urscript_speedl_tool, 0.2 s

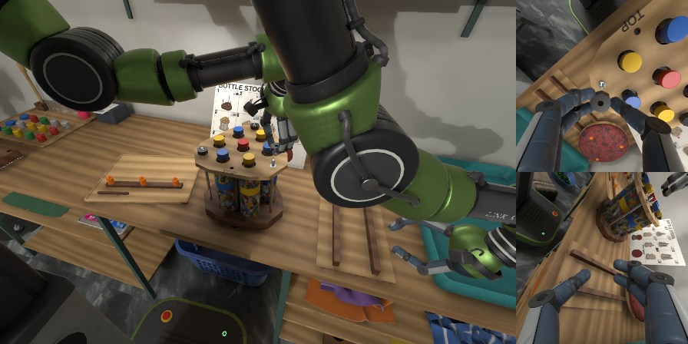R 302 426 290, -62 54 58, -3 -75 66, 32, tips 0 -25 145, 12 24 147, -12 24 147. L 45 321 489, 2 100 -2, -52 2 85, 20, tips 0 19 145, 12 -18 146, -12 -18 146. Base. Camera 604, 0 64 77, 100 0 0

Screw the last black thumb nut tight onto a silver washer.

speedl(in_tool([0.000, 0.000, 0.000, 0.00, 0.00, 0.00]), a=5) # right
rq_move(191) # right
set_thumb([0.000, 0.000, 0.000]) # right
set_index([0.000, 0.000, 0.000]) # right
set_middle([0.000, 0.000, 0.000]) # right
speedl(in_tool([0.024, 0.000, 0.079, 0.00, 0.00, 0.00]), a=5) # left
rq_move(245) # left
set_thumb([0.000, 0.000, 0.000]) # left
set_index([0.000, 0.000, 0.000]) # left
set_middle([0.000, 0.000, 0.000]) # left
set_base([0.000, 0.000, 0.00])
